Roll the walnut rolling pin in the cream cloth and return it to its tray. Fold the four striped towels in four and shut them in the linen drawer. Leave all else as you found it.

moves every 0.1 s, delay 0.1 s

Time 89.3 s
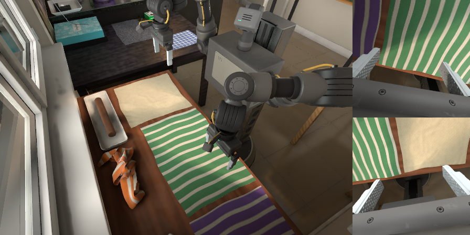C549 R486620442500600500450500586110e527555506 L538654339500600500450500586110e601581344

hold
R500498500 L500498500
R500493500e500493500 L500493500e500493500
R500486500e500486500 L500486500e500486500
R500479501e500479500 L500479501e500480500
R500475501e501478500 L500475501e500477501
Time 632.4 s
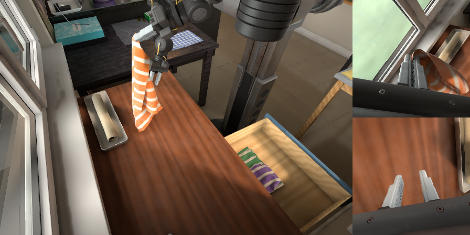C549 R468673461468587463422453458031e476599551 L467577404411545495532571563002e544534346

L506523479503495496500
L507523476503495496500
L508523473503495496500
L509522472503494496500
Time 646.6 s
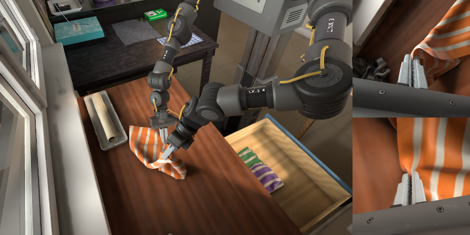C549 R486696381508585448406490469005e503598461 L489651335449582474540549577002e577567327

R500500501
R500500501500500500495
hold
hold
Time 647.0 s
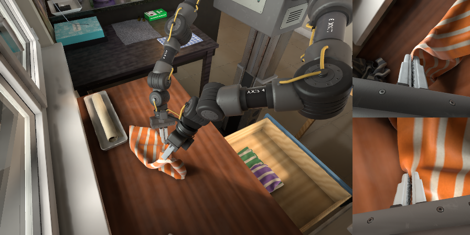C549 R486696381508585448406490469005e503598462 L489651335449582474540549577002e577567327

R500500501
hold
hold
hold
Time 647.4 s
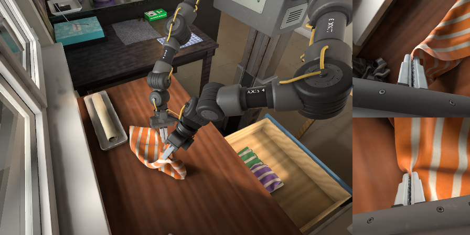C549 R486696381508585448406490469003e502598462 L489651335449582474540549577002e577567327

hold
R501499502
R500495504
R499489507
R498483510
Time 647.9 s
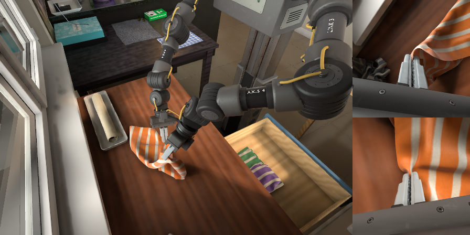C549 R486696382508585448406490469003e499599465 L489651335449582474540549577002e577567327

R498479513
R498478514
R499481512
R499486509
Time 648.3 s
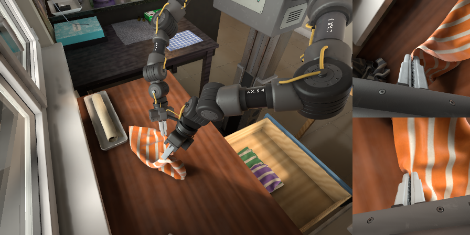C549 R485688387507585448406489469003e486597476 L489651335449582474540549577002e577567327

R499491506
hold
hold
hold
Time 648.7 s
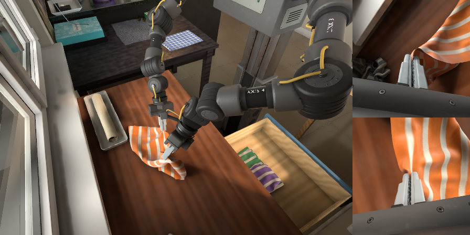C549 R485684389508585448406490469003e482596481 L489651335449582474540549577002e577567327

hold
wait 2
R499497501500500502500 L500499501499501499500
R498494502500500503500 L500497501499503499500
R496489503501500504500 L499494501499504500500
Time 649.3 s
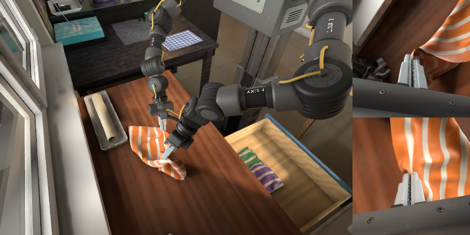C549 R484683389507585448406488469003e482596481 L489651335449582474541549577002e577567327

R494485505501500504500 L500492502499504500500
R491480506501499505500 L499490502498504500500
R490477507500499506500 L499488502498505500500
R487472508500499506500 L498486503498505500500
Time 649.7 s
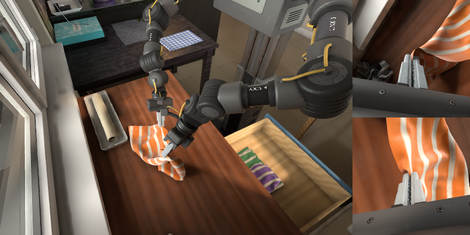C549 R482677391501586449407483468003e478594484 L489648336448582476545551573002e578565327

R487471509501499506500e483481510 L498485504498505499500
R486468510501499506500e482478509 L497484504498506499500
R486468510501499507500 L497483504498506499500
R485467510501499507500 L498484504498506500500
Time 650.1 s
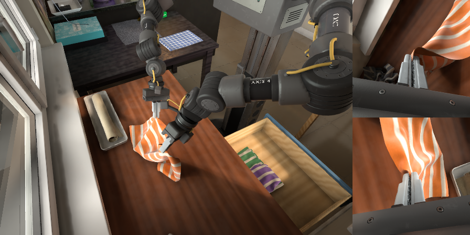C549 R476665395495586450409475467003e471586488 L488642337446581477551553568002e578561326

R485466510501499507500 L498483505498506500500
R485467510500500506500 L498483505498506500500e499487498
R485468510500500506500 L497483504498506500500
R486471509501499506500 L497484504498505499500
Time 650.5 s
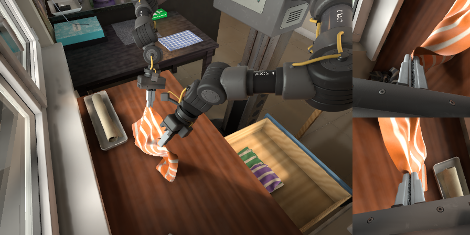C549 R470651399487586450412467466003e465579493 L487635339444581480556555562002e578557325

R487473509501499506500 L498485504498505499500
R488475508501499506500e491479505 L498485505498505500500
R487476508501500505500 L498486505498504500500
R487475508501500505500 L497485506498504500500
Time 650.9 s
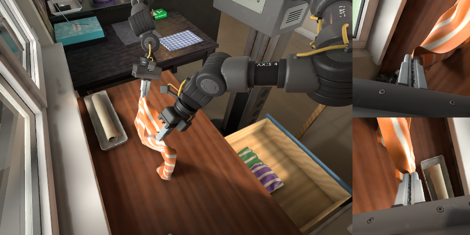C549 R466642402481585451415461465003e461571496 L486630340444580481560556557002e578553324

R487475509500500505500 L496484507499504500500
R486474510500499505500 L495483508499505499500
R485474510501499505500 L495483508498504499500
R485473509501499505500 L495483508498504500500
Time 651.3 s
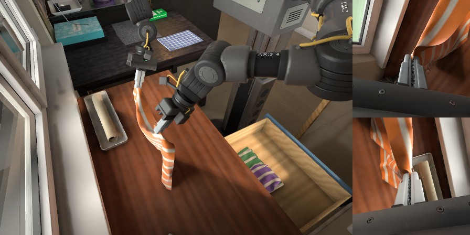C549 R459630406475584451419455464003e458564498 L484623343443580483564556552002e576550324

R485473509500500505500 L495482508498504500500
R486475509500500505500 L496482508499505500500
R487476508501500505500 L496484509499504500500
R487477508501499505500 L496484508499504500500
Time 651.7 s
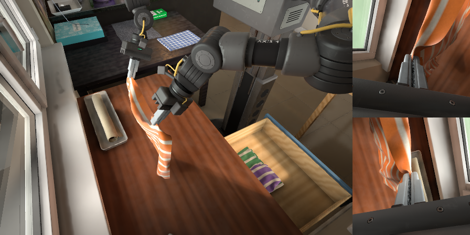C549 R454621409470582451422450463003e456557502 L483617346442580484567557547002e574546325

R488478507500499504500 L495485508498504499500
R488480507500500504500 L496487506498504499500e494488503
R489482507500500504500e497484505 L496488506498503500500e496489501
R491485506501500504500 L497490506499503500500
